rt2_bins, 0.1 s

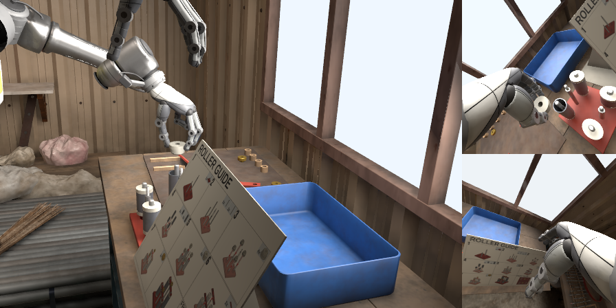R 596 -373 469, 0 0 -100, 100 -7 0, 104, tips 9 -10 133, 25 112 135, 7 113 135, -11 113 131. L 582 27 197, 0 0 -100, -99 12 0, 34, tips 14 -25 134, 26 -76 136, 7 -75 135, -11 -46 60. Base. Camera 715 -1088 569, 0 94 -33, 100 1 4

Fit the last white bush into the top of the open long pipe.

0 128 128 128 128 128 128 0 128 128 128 128 128 128 128 128 128 128 128 128 129 122 125 128 129 125 208 128 128 128 128 128 128 128 128 128 128 128 128 128 128 128
